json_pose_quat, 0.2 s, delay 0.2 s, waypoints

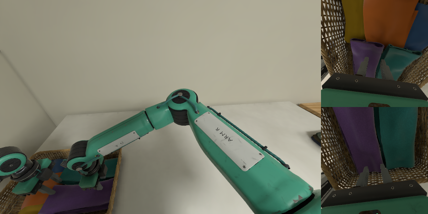R 379 234 82, 0 0 -100, 100 1 0, 34. L 378 422 86, -1 -18 -98, 100 0 -1, 34. Base. Head -5 36. Camera 142 -4 645, 80 -7 -59, -9 -100 0
{"right": {"position": [0.379, 0.234, 0.082], "rotation": [0.000, 0.704, 0.711, -0.002], "gripper": 0.034}, "left": {"position": [0.378, 0.422, 0.086], "rotation": [0.062, 0.704, 0.704, -0.068], "gripper": 0.034}, "base": [0.000, 0.000, 0.000], "head": [-0.088, 0.629]}

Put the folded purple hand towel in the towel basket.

{"right": {"position": [0.379, 0.234, 0.092], "rotation": [0.003, 0.704, 0.711, 0.000]}, "left": {"position": [0.378, 0.422, 0.095], "rotation": [0.065, 0.705, 0.704, -0.066]}, "head": [-0.086, 0.630]}
